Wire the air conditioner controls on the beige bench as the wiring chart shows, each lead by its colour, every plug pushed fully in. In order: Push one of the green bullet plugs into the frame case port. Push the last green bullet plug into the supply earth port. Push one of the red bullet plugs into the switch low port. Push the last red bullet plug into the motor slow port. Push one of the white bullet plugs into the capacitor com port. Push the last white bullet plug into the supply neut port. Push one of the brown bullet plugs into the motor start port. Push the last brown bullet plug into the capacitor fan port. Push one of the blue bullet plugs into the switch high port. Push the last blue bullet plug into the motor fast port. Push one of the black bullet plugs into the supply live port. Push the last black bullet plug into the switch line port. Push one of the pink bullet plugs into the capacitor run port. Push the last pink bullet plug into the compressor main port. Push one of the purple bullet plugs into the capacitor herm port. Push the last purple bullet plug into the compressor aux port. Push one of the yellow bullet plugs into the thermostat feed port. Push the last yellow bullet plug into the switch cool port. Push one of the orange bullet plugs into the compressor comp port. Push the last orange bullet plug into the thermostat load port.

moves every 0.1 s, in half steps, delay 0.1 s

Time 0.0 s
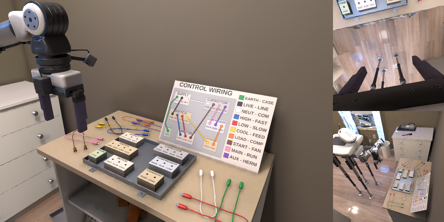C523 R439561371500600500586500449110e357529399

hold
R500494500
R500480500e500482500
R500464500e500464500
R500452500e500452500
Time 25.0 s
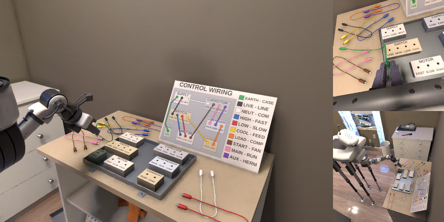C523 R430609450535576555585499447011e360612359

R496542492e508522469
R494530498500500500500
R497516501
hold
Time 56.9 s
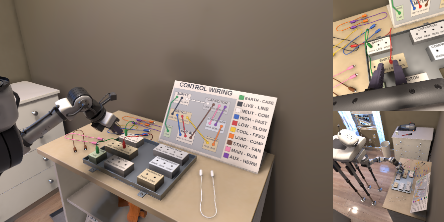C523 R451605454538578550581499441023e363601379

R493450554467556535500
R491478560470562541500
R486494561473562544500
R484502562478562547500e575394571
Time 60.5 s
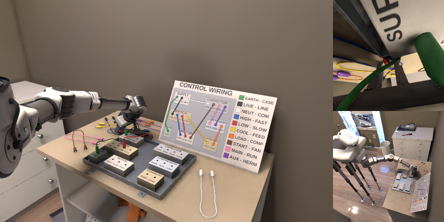C523 R440638509451577540438501421026e413565419

hold
hold
hold
hold
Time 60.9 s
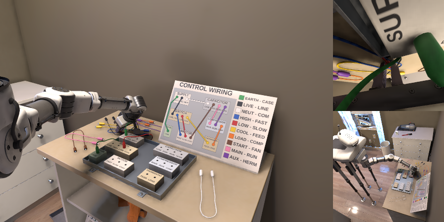C523 R440638509451577540438501421012e413565419

hold
hold
R501472498
R500438494498500499500
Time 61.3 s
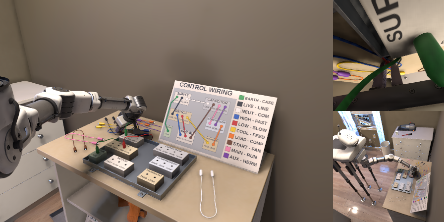C523 R440636509451577540438501421012e413565419

R501400485497496495500
R501378477494490492500
R504368470489486488500
R508370458485482482500e475430494
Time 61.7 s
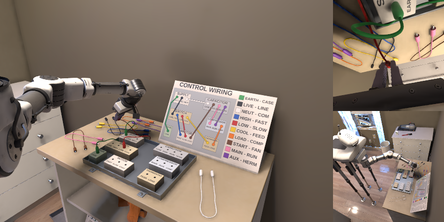C523 R440616505452580536442502419012e407556419

R510390432481470468500e465442492
R514414406477458456500e449468487
R521452387476450446500e427498480
R525482380478446438500e401510467
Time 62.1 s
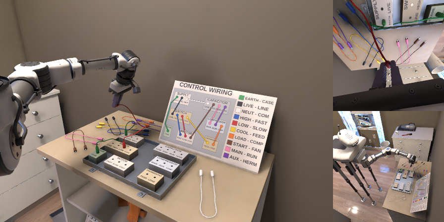C523 R443595490469594515462502408012e399545418

R526498378482444433500e384532455
R525500380487444432500
R526500382495444431500
R527498387502444431500e380600405
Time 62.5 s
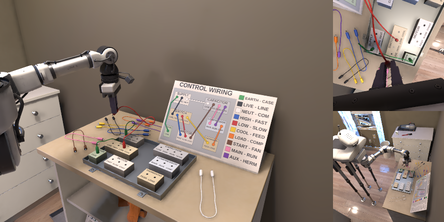C523 R448593462517598503507502400012e370557405

R526496391510446432500
R524502394516446434500
R522530402519450441500
R518562413518460451500
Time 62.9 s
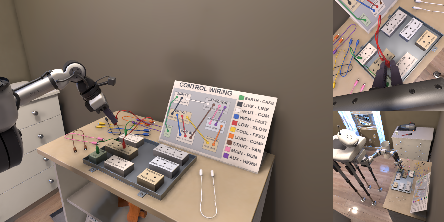C523 R452595441553580527545501410012e351582379

R513588443513476468500
R508600471506490487500e510586406
R502590488
R501564492
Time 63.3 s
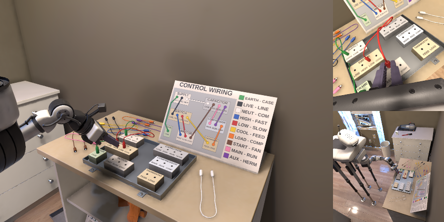C523 R454612433560570539554499416012e351601360

R499532496
hold
R499502502
hold
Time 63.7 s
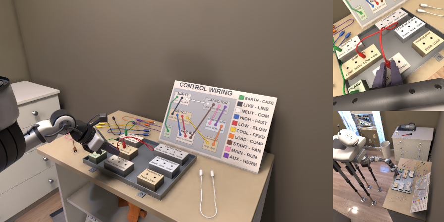C523 R454618432560570538554500416012e352604355

hold
hold
hold
hold
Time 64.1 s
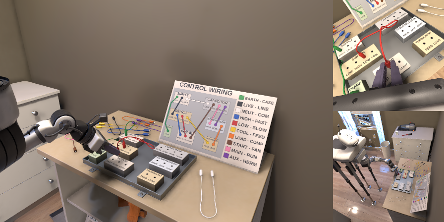C523 R454618432560570538554500416012e352604355

hold
R500508500
R500516500
R500522500
R500524500
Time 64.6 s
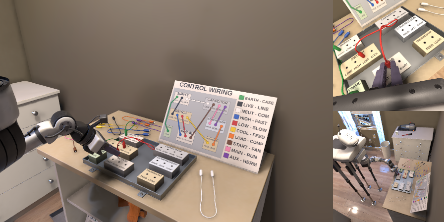C523 R454620432560570538554500416012e353605355

R498522499
R500518500
R500518500
R500520500
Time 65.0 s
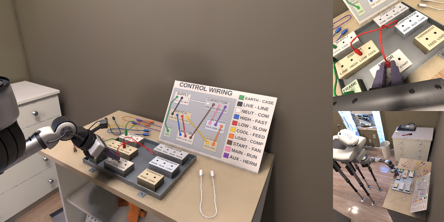C523 R454624432560570538554500416012e353607352

R498524499
R498528499
R498526499
R500518500
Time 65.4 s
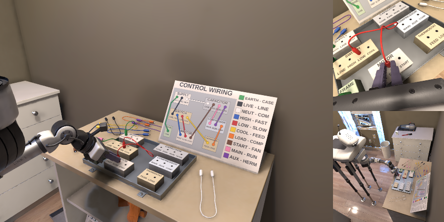C523 R454627432561569539554500416012e353608350

hold
hold
R500510500497500501500
R500502500498500499511
R500500500
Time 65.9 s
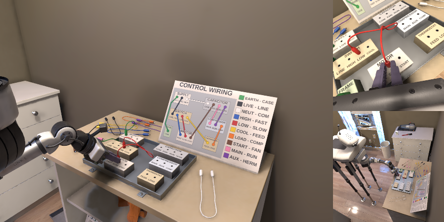C523 R454627432562568540554500416012e353608350

hold
hold
hold
hold
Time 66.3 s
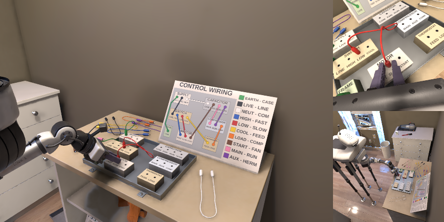C523 R454627432562568539554499416023e353608350

R497496497
R485478489
R473452480500502500500
R479414480499508504500
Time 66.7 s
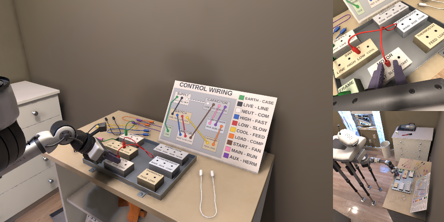C523 R452624431561569539554499416023e351606348

R497386482495514509513
R528380486489528520500e486398632
R552392488487540527500e510372668
R574426487487554538500
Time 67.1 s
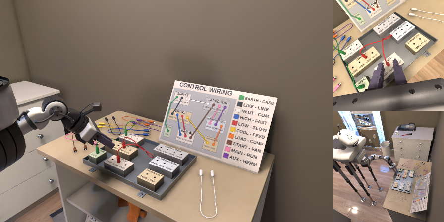C523 R454602427559576527541500409028e348586371

R585462484489564545500
R591490486494570551500
R590506490500570551500e637402634
R587514493508570551500e645410609
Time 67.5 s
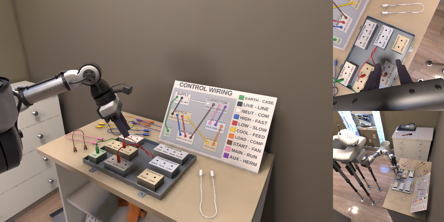C523 R471595424536593499496500400036e371563404

R584518494515568549500
R585522497520568547500
R588524502525568544500
R589526504533568540500e656450526
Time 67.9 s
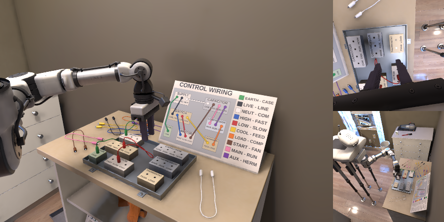C523 R489599423500600501448501414036e404549419

R590524507538568538500e651452510
R592524507542568533500e638460497
R596526509544570525500e622470488
R600534510549570518500e609482481
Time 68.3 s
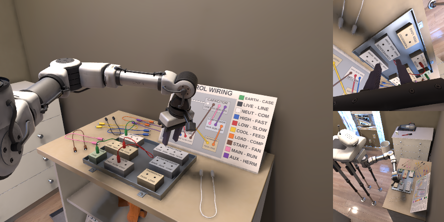C523 R506604424482594528417501444036e427542420

R601548508548568514500e600498478
R590568507544560508500e580514480
R577582504537548502500
R554576503526534498500
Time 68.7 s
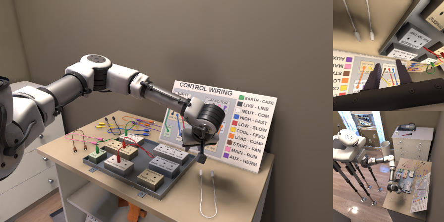C523 R526613425493577563401501489036e449541416

R534556501516524497500
R515530501507512498500
R504512499
hold
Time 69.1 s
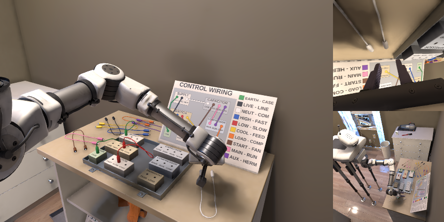C523 R535625425506568573400501507036e455547414

R498502499
hold
hold
R498518499503506499500
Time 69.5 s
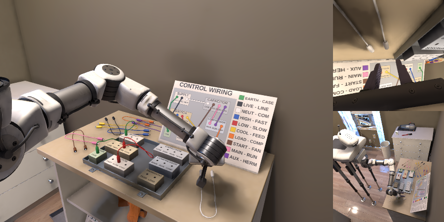C523 R535625425506568573400502507036e455547414

R496534499504510499500
R496546499504510499500
R498544499504508499500
R498542499503506499500e507516498
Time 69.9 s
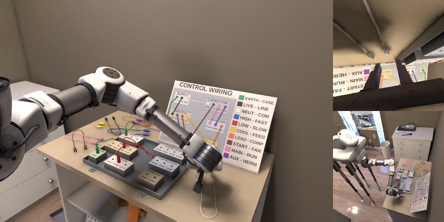C523 R534631425510566574401502512036e455550414

R500534500
R500518500
hold
hold
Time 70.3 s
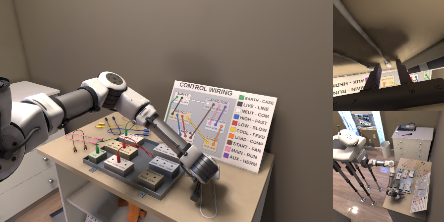C523 R534638425513565575401502515035e456553414

R500502500499500502465
hold
R500502500500500500500
hold
hold
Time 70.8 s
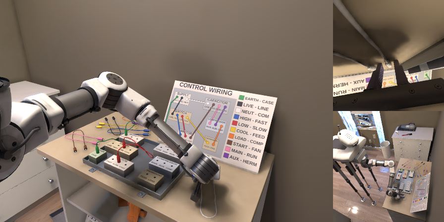C523 R534638425512565575401502515013e456553414

hold
hold
hold
hold
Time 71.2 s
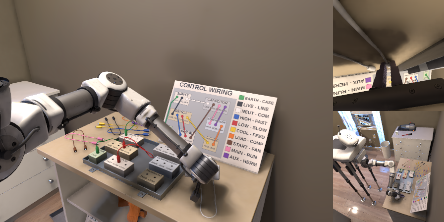C523 R534638425512565575401502515011e456553414

R497470501
R494436504498496499500
R485398508489482501500
R477382511480466502500
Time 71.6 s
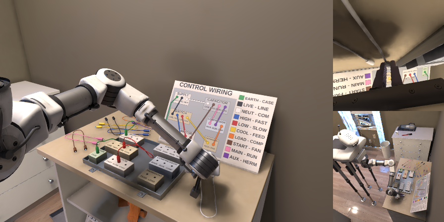C523 R533632425512565575401502514011e454549414

R465390516471448499500e475454504
R458412520463434496500e480472504
R456446519459428491500e477496507
R456474519458424486500e469518511
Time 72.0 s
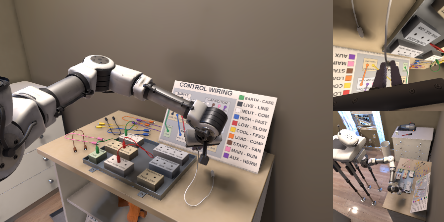C523 R527610428490579561402502480011e449540416

R460494518460424480500e462528513
R462498519464424475500
R464498520468424468500
R467498523473426466500
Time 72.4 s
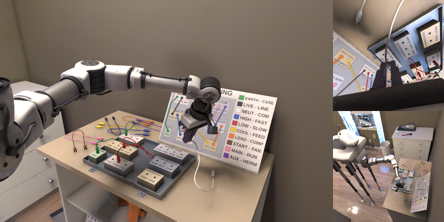C523 R518607432478594525427501432011e441545418

R470496526478426463500e418536511
R472496527483426461500e413534507
R473494529489426456500e403538501
R473496531494426456500e394542495
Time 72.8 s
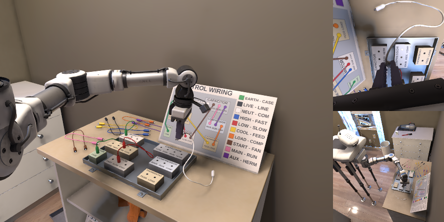C523 R512605438497600501473501404011e425553421

R474494534500424456500e394538488
R473494537506424458500
R472490541514426458500
R469492542520426460500
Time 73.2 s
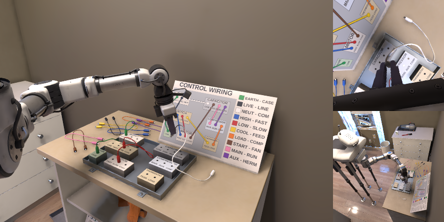C523 R505604446530595510534499406011e399563417

R467496544523426463500
R465508543525428468500
R468542538523442476500e466552474
R474574527518460485500e479560474
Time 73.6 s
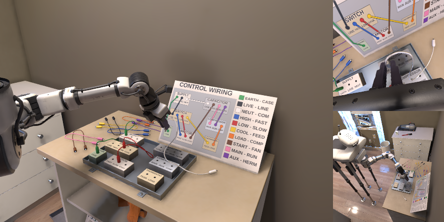C523 R498604455539581544576498436011e387573411

R484576516511480493500e488550479
R491560508
R497532503500498500500
hold
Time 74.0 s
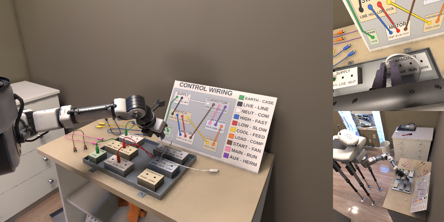C523 R495618458536576554584498446011e386581408

hold
hold
R500500500
hold
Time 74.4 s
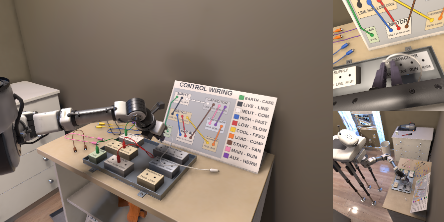C523 R495618458536576553584498447011e386581408

hold
hold
hold
hold
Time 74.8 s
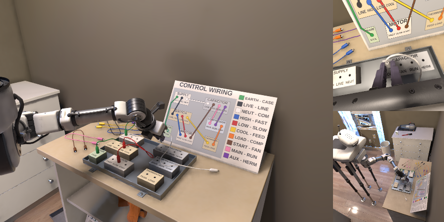C523 R495619458536577553584498447011e386581408

R499508502
R497516501502500501500
R497522501
R500524500
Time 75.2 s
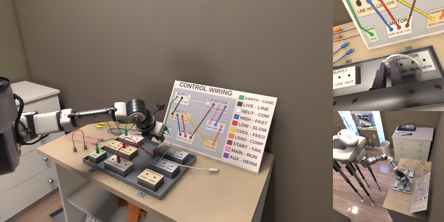C523 R495620459536576554584498447011e386582408

R500522500
R500518500
R500518500
R500522500
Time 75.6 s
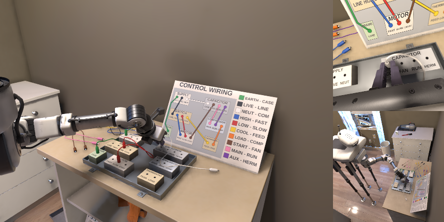C523 R495625459536576554584498446011e386585406

R498526499e501506498
R500530500
R500528500
hold
